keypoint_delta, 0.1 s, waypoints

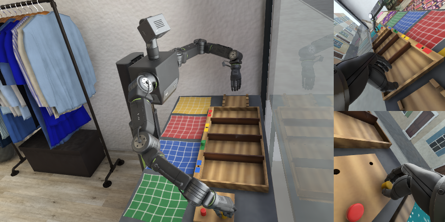R 97 806 572, 0 100 0, 99 0 17, 16, tips 13 25 104, 20 54 105, 5 54 105, -8 33 50, -18 33 45. L 331 673 1369, 0 100 0, 27 0 96, 39, tips 12 -14 104, 18 -65 105, 3 -65 105, -10 -66 102, -23 -67 92. Base. Camera 844, -7 49 87, 99 15 0

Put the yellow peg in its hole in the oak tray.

R501481499513500504485500499t500506498i500497499m500497498r500500500l500500500 L500500500499500496501500505t500500500i500500500m500500500r500501500l500500500 B500500500
